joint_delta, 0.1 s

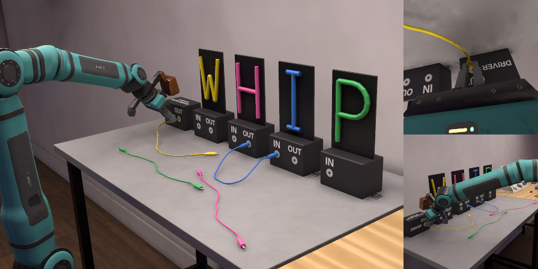R joints -40 -9 117 -24 37 38, 571 351 52, 61 18 -77, -28 96 0, 11. Camera 108 -1462 579, 29 91 -30, 94 -32 -6

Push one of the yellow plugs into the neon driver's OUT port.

R503508493500498499489
